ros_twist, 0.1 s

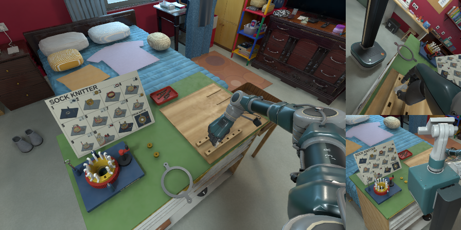R 481 -381 71, 1 0 -100, -27 96 0, 10, tips 15 29 124, 15 65 125, 6 43 74, -10 40 66, -22 39 59. Base. Head -20 47. Camera 128 -33 746, 64 -23 -73, -34 -94 0

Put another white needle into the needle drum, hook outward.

twist: {linear: {x: 0.000, y: 0.000, z: 0.000}, angular: {x: 0.00, y: 0.00, z: 0.00}}
gripper: {position: 0.004}
thumb: {thumb_x: 0.001, thumb_y: 0.020, thumb_z: 0.000}
index: {index_x: 0.001, index_y: -0.024, index_z: 0.000}
middle: {middle_x: 0.000, middle_y: 0.000, middle_z: 0.000}
ring: {ring_x: 0.000, ring_y: 0.000, ring_z: 0.000}
little: {little_x: 0.000, little_y: 0.000, little_z: 0.000}
cmd_vel: {linear: {x: 0.000, y: 0.000}, angular: {z: 0.00}}
head: {pan: 0.00, tilt: 0.00}
